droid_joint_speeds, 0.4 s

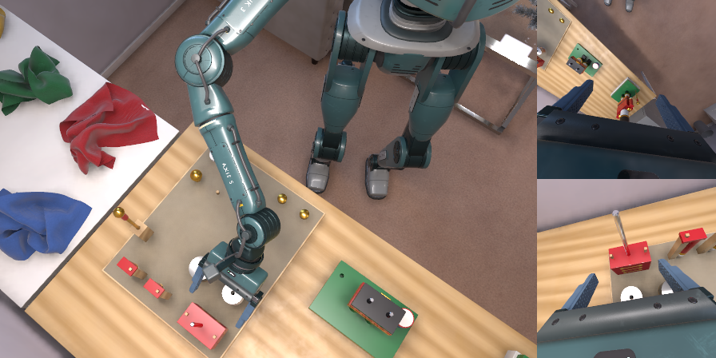R joints 60 43 -83 70 25 -54 -98, 640 -376 876, 61 -34 -71, -49 -87 0, 106. L joints 138 24 -125 65 -47 99 -150, 513 205 1315, 0 0 -100, 0 100 0, 110. Torso joints 479. Base. Camera 685 -266 1767, -34 -4 -94, -10 99 0

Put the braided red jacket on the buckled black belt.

[0.02, -0.11, 0.01, -0.34, 0.09, 0.17, -0.14, 0.03, 0.00, 0.00, 0.00, 0.00, 0.00, 0.00, 0.00, 0.00, 0.000, 0.000, 0.000, 0.000]
